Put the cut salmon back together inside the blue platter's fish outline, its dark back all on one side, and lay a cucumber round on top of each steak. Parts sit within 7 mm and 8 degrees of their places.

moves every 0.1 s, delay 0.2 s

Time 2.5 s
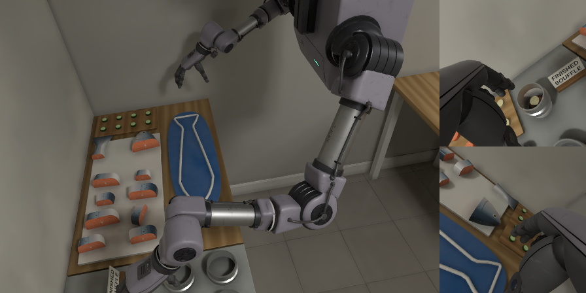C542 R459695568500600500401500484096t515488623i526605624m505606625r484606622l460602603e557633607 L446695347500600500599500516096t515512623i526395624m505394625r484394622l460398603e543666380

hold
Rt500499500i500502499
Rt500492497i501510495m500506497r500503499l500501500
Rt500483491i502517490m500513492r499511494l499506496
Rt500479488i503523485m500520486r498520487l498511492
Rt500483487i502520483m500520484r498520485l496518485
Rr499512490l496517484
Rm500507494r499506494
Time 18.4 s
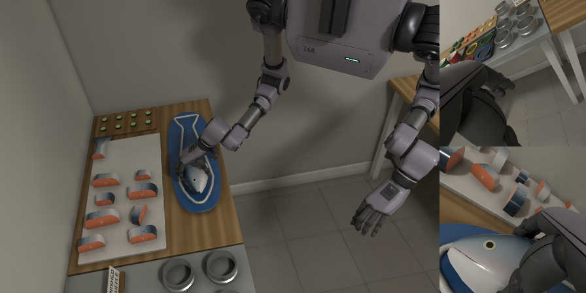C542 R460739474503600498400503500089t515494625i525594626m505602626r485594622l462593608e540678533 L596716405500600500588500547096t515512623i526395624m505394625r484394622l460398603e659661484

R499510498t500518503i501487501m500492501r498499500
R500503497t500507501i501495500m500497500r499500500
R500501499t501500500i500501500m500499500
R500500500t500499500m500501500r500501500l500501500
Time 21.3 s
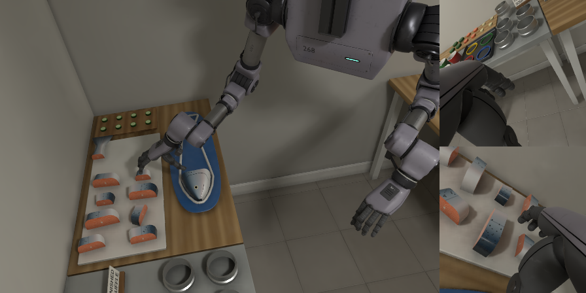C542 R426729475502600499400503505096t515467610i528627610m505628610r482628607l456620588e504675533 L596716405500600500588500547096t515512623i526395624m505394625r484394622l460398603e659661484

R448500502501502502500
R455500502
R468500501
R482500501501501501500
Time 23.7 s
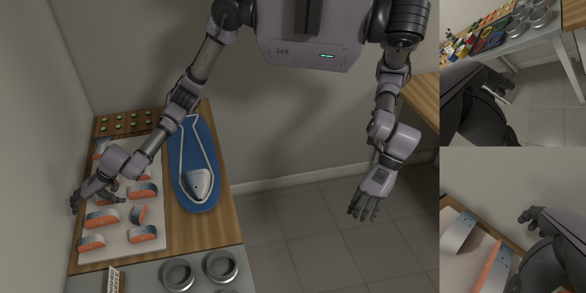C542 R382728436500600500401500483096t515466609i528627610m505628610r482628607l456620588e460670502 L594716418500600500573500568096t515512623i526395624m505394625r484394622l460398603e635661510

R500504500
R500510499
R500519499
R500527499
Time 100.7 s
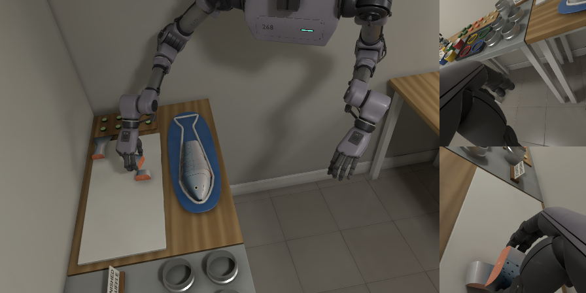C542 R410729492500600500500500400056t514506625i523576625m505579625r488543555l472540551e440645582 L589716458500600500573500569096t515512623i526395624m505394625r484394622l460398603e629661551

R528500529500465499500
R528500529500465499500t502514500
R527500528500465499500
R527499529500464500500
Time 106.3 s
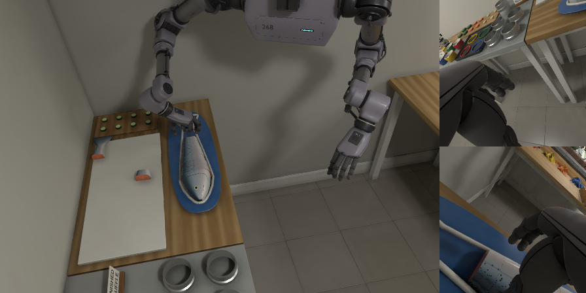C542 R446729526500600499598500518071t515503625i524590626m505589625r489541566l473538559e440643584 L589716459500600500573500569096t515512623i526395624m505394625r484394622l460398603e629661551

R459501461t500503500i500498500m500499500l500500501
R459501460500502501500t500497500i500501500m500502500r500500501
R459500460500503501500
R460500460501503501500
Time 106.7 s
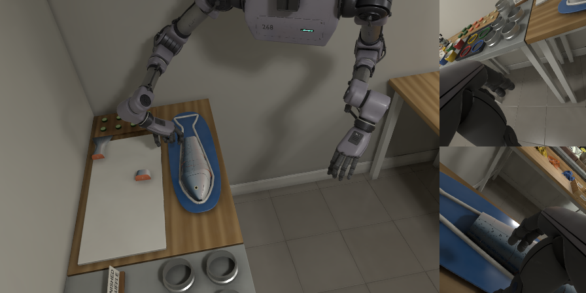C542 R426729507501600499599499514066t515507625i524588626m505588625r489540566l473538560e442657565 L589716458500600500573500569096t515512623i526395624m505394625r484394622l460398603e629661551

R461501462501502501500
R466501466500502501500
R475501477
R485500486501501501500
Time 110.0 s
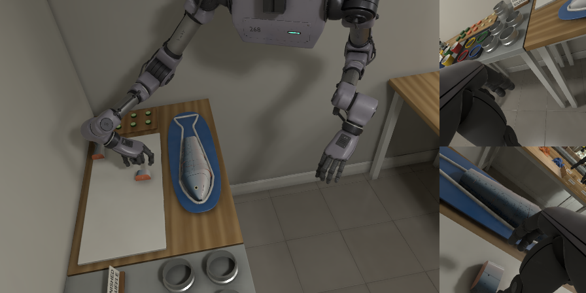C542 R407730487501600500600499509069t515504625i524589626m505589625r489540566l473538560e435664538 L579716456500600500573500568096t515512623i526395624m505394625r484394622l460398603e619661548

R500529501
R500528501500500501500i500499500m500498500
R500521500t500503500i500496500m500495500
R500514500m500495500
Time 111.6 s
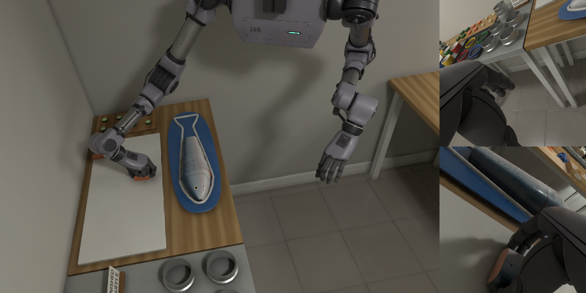C542 R407746488500600500600500509052t515510625i523575626m505577626r489540566l473538560e439666528 L579716456500600500573500568096t515512623i526395624m505394625r484394622l460398603e619661548

Rt501515499i499491499m500491498r500500497l500500498
R500499500t500515498m500490498r500500497l500500498
R500498500l500500498
R499494500t501515498m500492498r500500497l500500498
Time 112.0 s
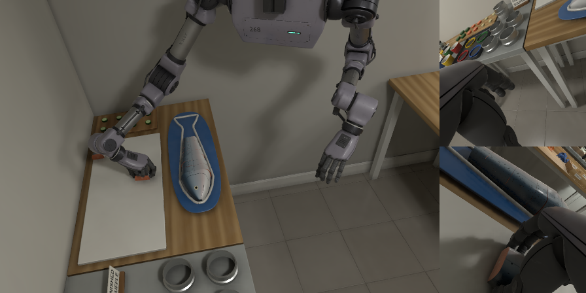C542 R407746488500600500600500509048t515512625i523574625m505576625r489540562l473538557e439666528 L579716456500600500573500568096t515512623i526395624m505394625r484394622l460398603e619661548

R499484500
R500473500r500501497l500501498
R501467502
R504466506
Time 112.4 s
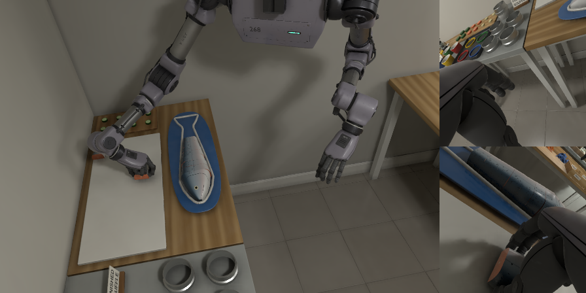C542 R407741488500600500600500509047t515512624i523573625m505575625r489540559l473538554e437665533 L579716456500600500573500568096t515512623i526395624m505394625r484394622l460398603e619661548

R512476516r500501499l500501498
R520487526500499499500
R529495536500498499500
R534498541
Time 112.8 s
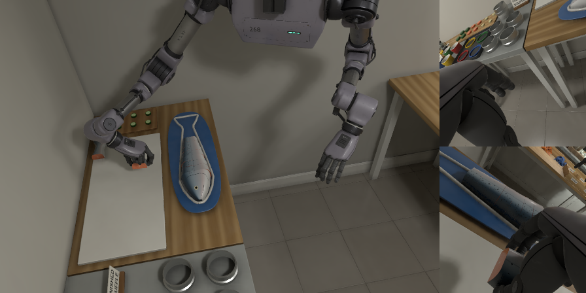C542 R410730492499600500600501509047t515512624i523573626m505575625r488542557l472539552e434662550 L579716456500600500573500568096t515512623i526395624m505394625r484394622l460398603e619661548

R537500545500498499500
R537501546500498499500
R536500545500498499500
R536500544500498499500
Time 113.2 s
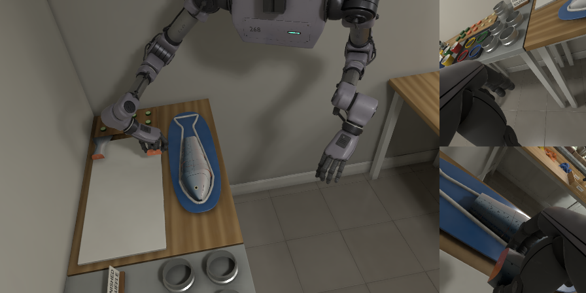C542 R424729510500600500599500512047t515512624i523573626m505575625r488542556l472540551e432652574 L579716456500600500573500568096t515512623i526395624m505394625r484394622l460398603e619661548

R538500546499498499500
R537500545499498499500
R532500539500498499500
R525500532
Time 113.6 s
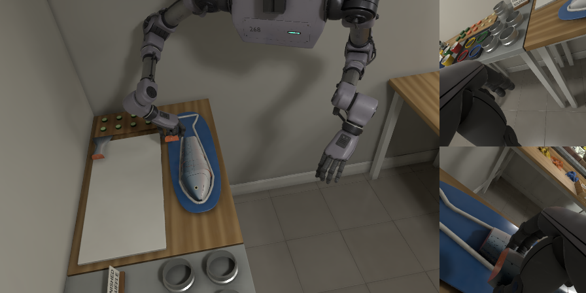C542 R440729529500600500599500515047t515512624i523573626m505575625r488542556l472540551e428634588 L579716456500600500573500568096t515512623i526395624m505394625r484394622l460398603e619661548

R516500521
R508499511
R503500503
hold
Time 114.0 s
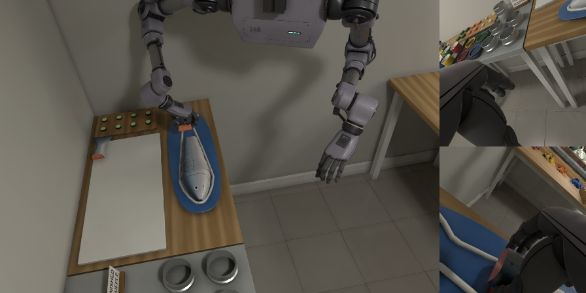C542 R449729541500600500599500517047t515512624i523573626m505575625r488542556l472540551e427626592 L579716456500600500573500568096t515512623i526395624m505394625r484394622l460398603e619661548

hold
R500500500500499500500
hold
hold
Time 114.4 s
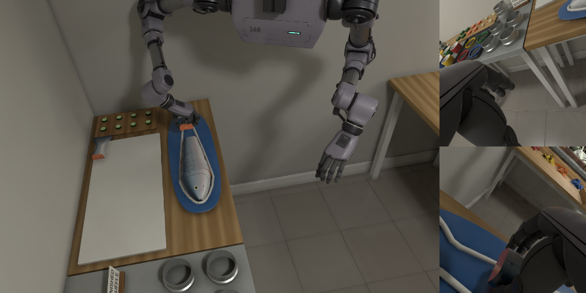C542 R450729541501600500599499517047t515512624i523573626m505575625r488542556l472540551e427626592 L579716456500600500573500568096t515512623i526395624m505394625r484394622l460398603e619661548

hold
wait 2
R500500501
hold
hold
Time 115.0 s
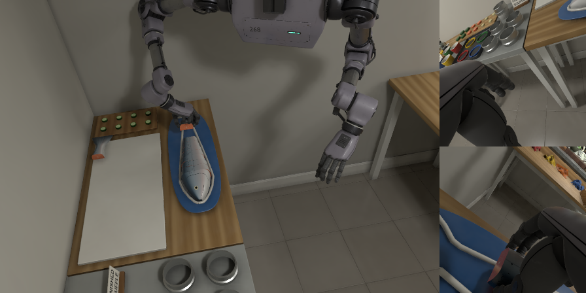C542 R450729541501600500598499517047t515512624i523573626m505575625r488542556l472540551e427626592 L579716456500600500573500568096t515512623i526395624m505394625r484394622l460398603e619661548

hold
R502500500
R503501500
R503507500
R502515500
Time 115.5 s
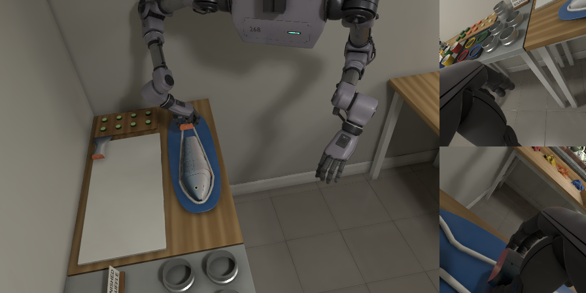C542 R450729541501600500598499517047t515512624i523573626m505575625r488542556l472540551e428627593 L579716456500600500573500568096t515512623i526395624m505394625r484394622l460398603e619661548

R502524499
R501530499
R501528499
R501523500
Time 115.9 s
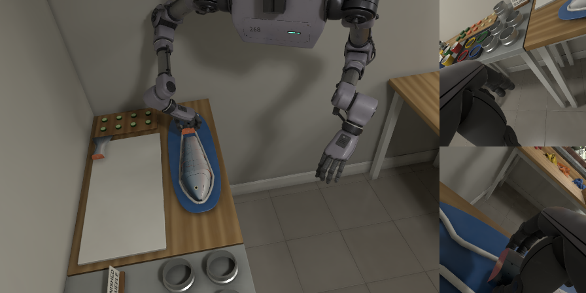C542 R451738541501600500598499517047t515512624i523573626m505575625r488542556l472540551e442642596 L579716456500600500573500568096t515512623i526395624m505394625r484394622l460398603e619661549

R501513499
R501505499500500500500t502511499i500494499m500494499r500501499
R500502498t501504500i500498500m500498500r500501500
Rt499500500i500501500m500501500r500499500
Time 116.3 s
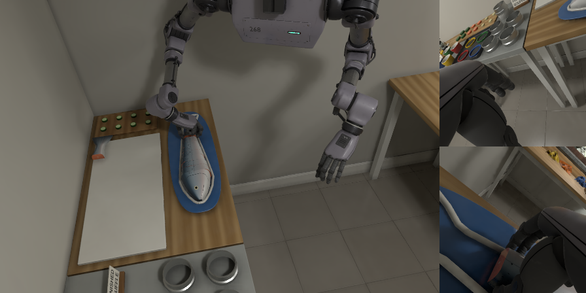C542 R451745540501600500598499517047t515512624i523573626m505575625r488542556l472540551e450650594 L579716456500600500573500568096t515512623i526395624m505394625r484394622l460398603e619661549

R500501499t499500500r500499501
Rt499500500i500501500m500501500
R500500500t500499500i500501500
Rt500498500i500503500m500503500
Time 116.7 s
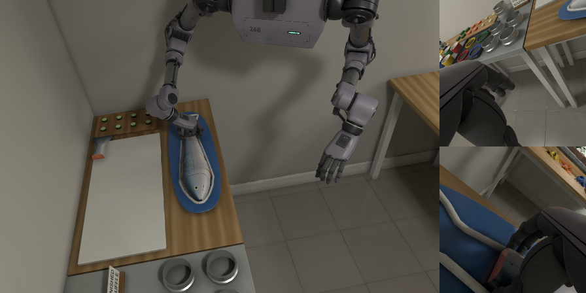C542 R451745540501600500598499517051t515510625i523575626m505577626r488542557l472540551e450651594 L579716456500600500573500568096t515512623i526395624m505394625r484394622l460398603e619661548

Rt500495500i501508500m500508500r500499502l500499502
Rt500492500i501512500m500511500r500499505l500499504
Rt500494500i501510500r500499505l501498505
Rt500498500r500499506l500499505
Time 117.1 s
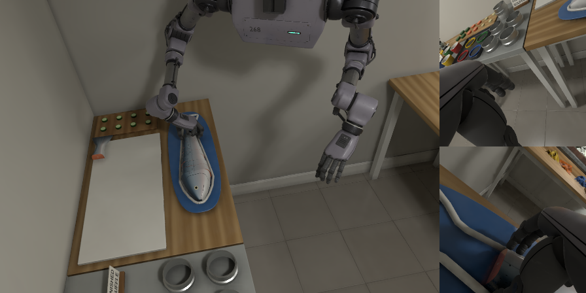C542 R451745540501600500598499517065t515505625i524583626m505585626r488541559l473539553e450651594 L579716456500600500573500568096t515512623i526395624m505394625r484394622l460398603e619661548

Rt500502500l500499504
Rr500500503
R500499500
R500495500
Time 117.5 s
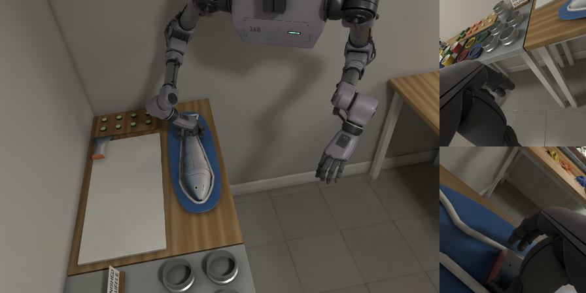C542 R451745540501600500598499517070t515504625i524589626m505589626r489540565l473537559e450651594 L579716456500600500573500568096t515512623i526395624m505394625r484394622l460398603e619661548

R500489500
R499477501
R498467499m500498500
R496468494500504500500t500504500i500497500m500495500
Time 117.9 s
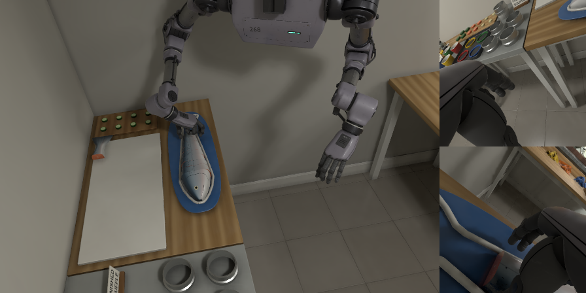C542 R451740540501600500598499517070t515504625i524589626m505589626r489540566l473537559e445645595 L579716456500600500573500568096t515512623i526395624m505394625r484394622l460398603e619661548

R493474486500509499500t500508500i499493500
R486485474500516499500t500509500i499491500m500495500
R479493462500524500500t500503500i500497500m500495500
R474499456500530500500t500503500i500497500
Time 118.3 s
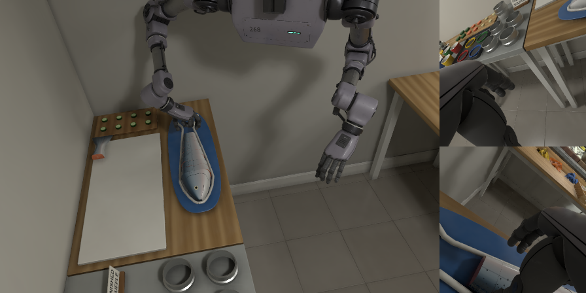C542 R448729534501600500600499505057t515511625i524582626m505584626r489540566l473537559e428629591 L579716456500600500573500568096t515512623i526395624m505394625r484394622l460398603e619661548

R470501456500534500500m500498499
R467501457500536500500t500499500i500499500
R467501462500535500500t500500499i500499500m500499500
R465501466499536500500t500501500
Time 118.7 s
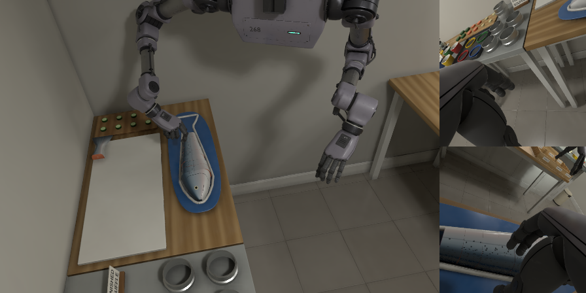C542 R436729516501600501591499459052t515513625i523580626m505580625r489540566l473537559e424631586 L579716456500600500573500568096t515512623i526395624m505394625r484394622l460398603e619661549

R465501472499535501500
R463501476500536501500
R465501481500535501500
R464501486500535501500
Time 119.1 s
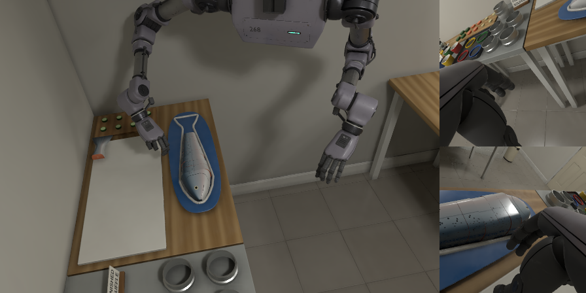C542 R421729503502600500558499419050t515514625i523579626m505579625r489540566l473537559e424632583 L579716456500600500573500568096t515512623i526395624m505394625r484394622l460398603e619661549

R463501491500535501500
R462501496500535501500
R461502500500536501500
R460502505500536501500
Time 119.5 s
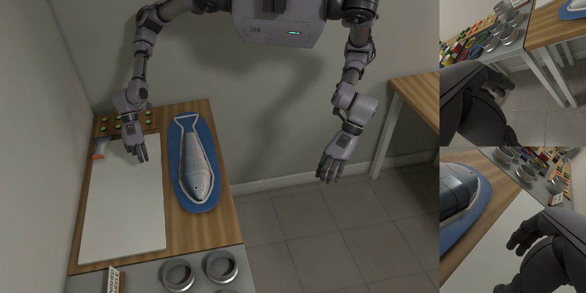C542 R404728498502600500505500400050t515514625i523579626m505579625r489540566l473537559e425634584 L579716456500600500573500568096t515512623i526395624m505394625r484394622l460398603e619661549

R460502509500537501500
R460502515500536501500
R458502520501536501500
R458502524501535501500
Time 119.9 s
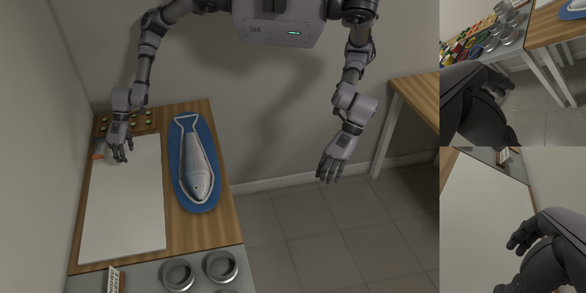C542 R389729501502600499460500409050t515514625i523579626m505579625r489540566l473537559e430638586 L579716456500600500573500568096t515512623i526395624m505394625r484394622l460398603e619661548

R456502528501536502500
R455502534501537502500
R456501537501536501500
R457501539501534501500
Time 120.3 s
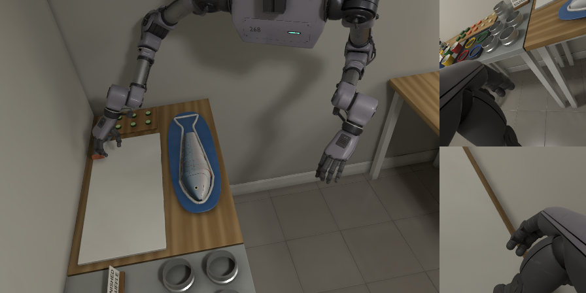C542 R371729512501600499420501440050t515514625i523579626m505579625r489540566l473537559e430639586 L579716456500600500573500568096t515512623i526395624m505394625r484394622l460398603e619661548

R462501538501529501500
R470501532501523501500
R478501525501517501500
R489501514501509500500
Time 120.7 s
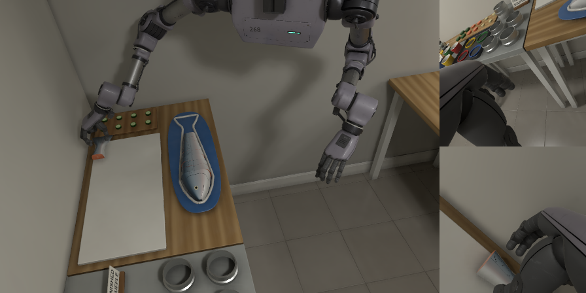C542 R353729528501600499402501482050t515514625i523579626m505579625r489540566l473537559e427638584 L579716456500600500573500568096t515512623i526395624m505394625r484394622l460398603e619661548

R497501506501504500500
hold
hold
hold
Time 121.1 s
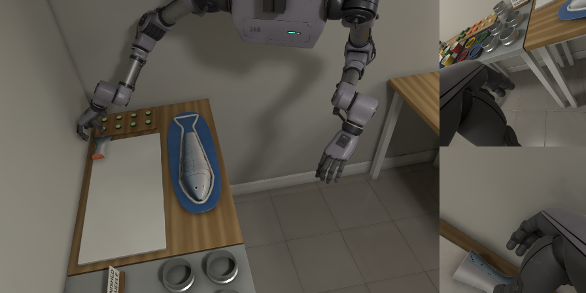C542 R352729531501600500401501488050t515514625i523579626m505579625r489540566l473537559e427638583 L579716456500600500573500568096t515512623i526395624m505394625r484394622l460398603e619661548

R500504500
R500510500
R500519500
R500526501
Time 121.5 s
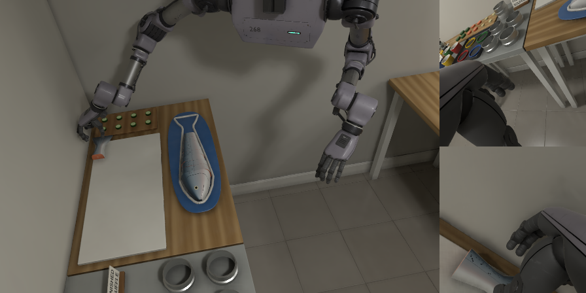C542 R352731531501600500401501487050t515514625i523579626m505579625r489540566l473537559e428641582 L579716456500600500573500568096t515512623i526395624m505394625r484394622l460398603e619661549

R500530501500500501500
R500529500t500502500i500497500m500498500
R501523500t500505500i499494500m500495500
R501514500i499494500m500495500
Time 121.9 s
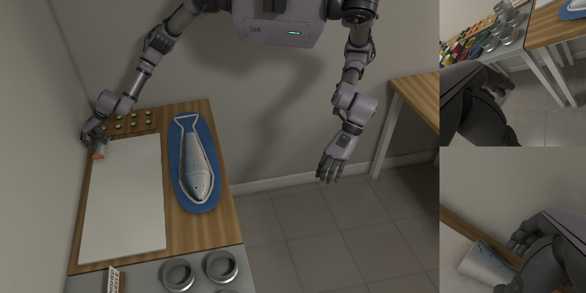C542 R352744531500600500401500487047t515515625i523577626m505578625r489540566l473537559e435654575 L579716456500600500573500568096t515512623i526395624m505394625r484394622l460398603e619661549

R500506500t500505500i499494500m500495500
Rt500505500i499493500m500495500
Ri499493500m500495500
R500500501t500505500i500497500m500495500
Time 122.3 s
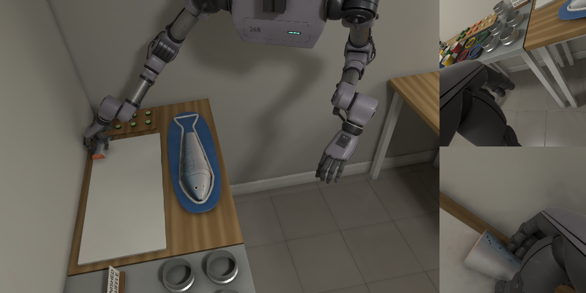C542 R352746531500600500401500487034t515521625i522569626m505571625r489540566l473537559e437657571 L579716456500600500573500568096t515512623i526395624m505394625r484394622l460398603e619661549

Rt500500499i500499499m500495500
Rm500497500
Rt500507499i499494499m500498499
Rt501513498i499492499m500498498r500500498l500501498
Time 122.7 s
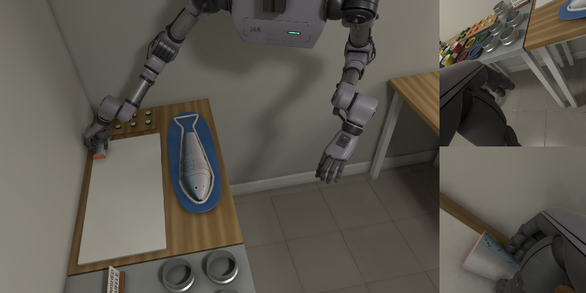C542 R352746531500600500401500487033t515520624i522569625m505567626r489540566l473537559e437657572 L579716456500600500573500568096t515512623i526395624m505394625r484394622l460398603e619661548

Rt501515497i499491498m500496498r500500497l500500497
Rr500500497
Rr500500497l500500498
Rt502513498r500500497l500500498
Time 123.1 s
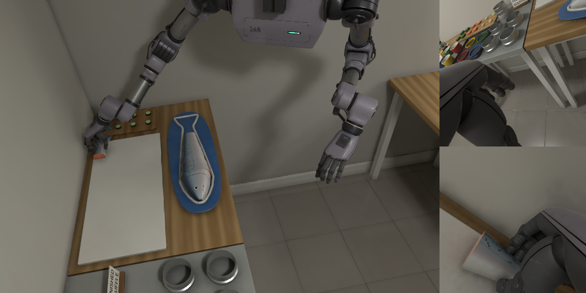C542 R352746531500600500401500487030t514522624i522567626m505567625r489540563l473537556e437657572 L579716456500600500573500568096t515512623i526395624m505394625r484394622l460398603e619661548

R500498500r500500497l500500498
R500496500
R499488500r500501497l500501498
R499477500
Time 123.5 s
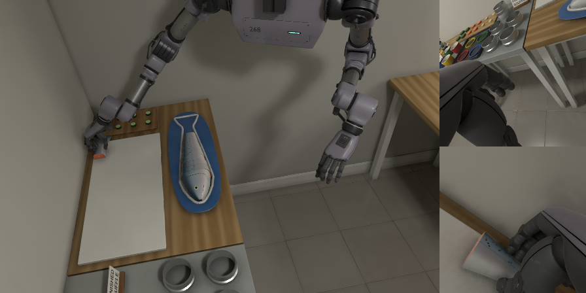C542 R352746531500600500401500487029t515523624i522567626m505567625r489540559l473537554e436656572 L579716456500600500573500568096t515512623i526395624m505394625r484394622l460398603e619661548

R499467500
R499465501r500501498l500501498
R500471500
R500482499
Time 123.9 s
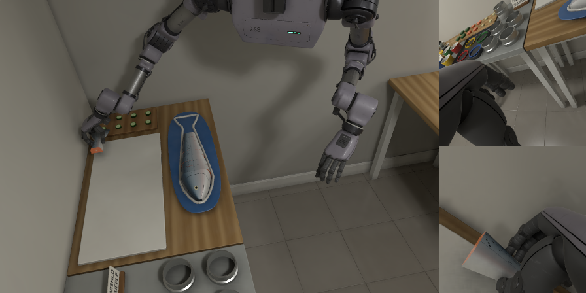C542 R351734531500600500401500487029t515523624i522567626m505567625r488542557l473539552e431645581 L579716456500600500573500568096t515512623i526395624m505394625r484394622l460398603e619661548

R501493499
hold
R500499500
hold
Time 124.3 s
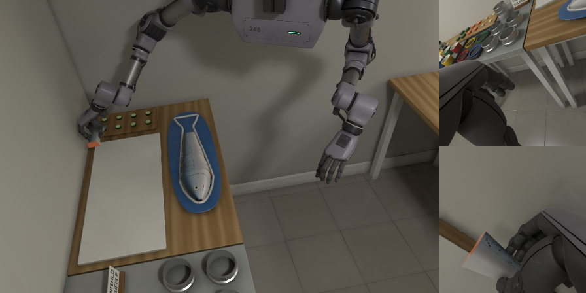C542 R352729531500600500401500487029t515523624i522567626m505567625r488542556l472539551e428639583 L579716456500600500573500568096t515512623i526395624m505394625r484394622l460398603e619661548

hold
B499503498
B496511493
B492523486
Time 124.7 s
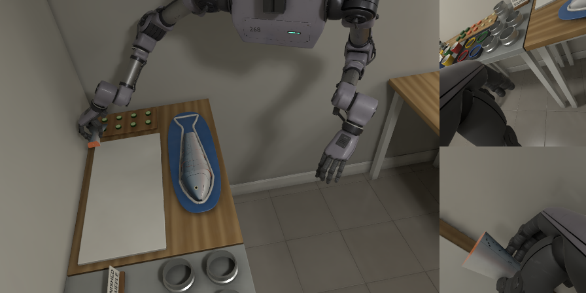C542 R352729531500600500401500487029t515523624i522567626m505567625r488542556l472539551e428639583 L579716456500600500573500568096t515512623i526395624m505394625r484394622l460398603e619661548

B488536478
B486547472
B483555467
B482560465
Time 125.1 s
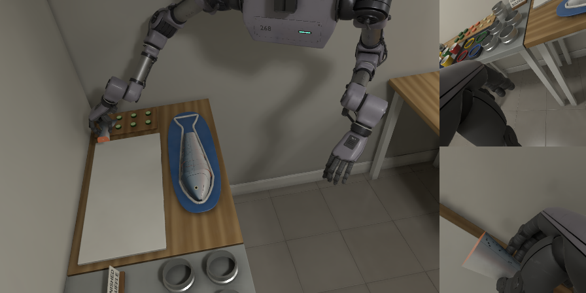C542 R367729542500600500400500493029t515523624i522567626m505567625r488542556l472539551e445639589 L589716453500600500577500564096t515512623i526395624m505394625r484394622l460398603e634661543

B481562463
B481562462
B483557465
B484553469
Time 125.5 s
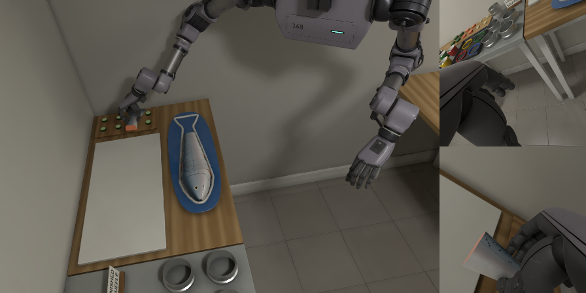C542 R397730558500600500400500504029t515523624i522567626m505567625r488542556l472539551e479639597 L608716446500600500583500555096t515512623i526395624m505394625r484394622l460398603e662661531

B486545473
B490532480
B494520487
B497508495
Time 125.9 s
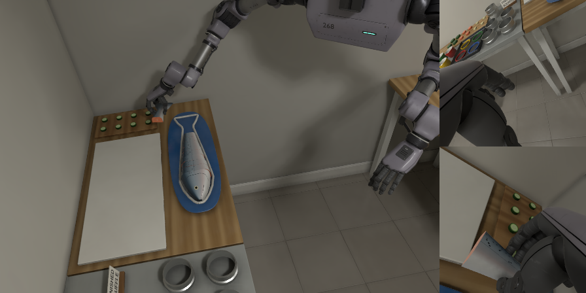C542 R421730569500600500401500513029t515523624i522567626m505567625r488542556l472539551e505639600 L622716439500600500588500548096t515512623i526395624m505394625r484394622l460398603e682661519

hold
hold
hold
hold
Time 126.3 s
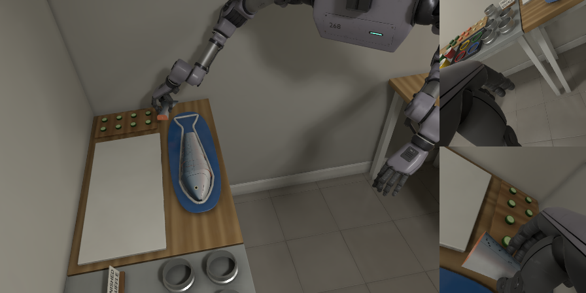C542 R421729569500600500401500513029t515523624i522567626m505567625r488542556l472539551e508639600 L622716439500600500588500548096t515512623i526395624m505394625r484394622l460398603e684661518

hold
hold
R505500498500496500500
R512499494500491500500
R525499489500486500500
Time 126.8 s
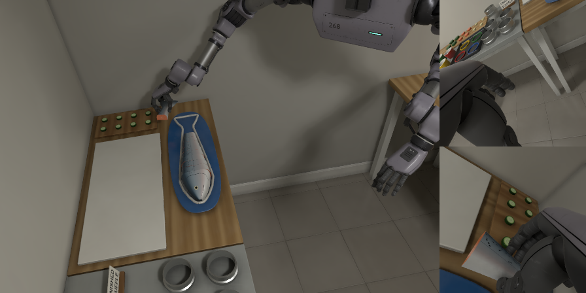C542 R422729569500600500401500512029t515523624i522567626m505567625r488542556l472539551e508638601 L622716439500600500588500548096t515512623i526395624m505394625r484394622l460398603e684661518

R537499483500484500500
R544500480499486499500
R545500479499489499500
R534500484499493499500
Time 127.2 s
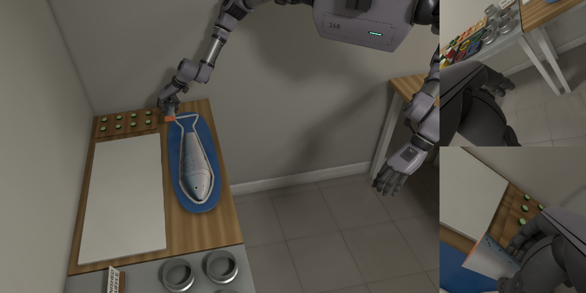C542 R434729564499600500400500493029t515523624i522567626m505567625r488542556l472539551e510630607 L622716439500600500588500548096t515512623i526395624m505394625r484394622l460398603e684661518

R523500489500496499500
R510499495
R504499498
hold
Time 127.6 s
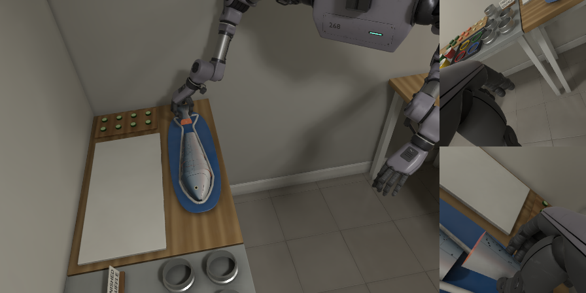C542 R447729558500600500401500483029t515523624i522567626m505567625r488542556l472539551e512628609 L622716439500600500588500548096t515512623i526395624m505394625r484394622l460398603e684661518

hold
R499500500
hold
R499502500
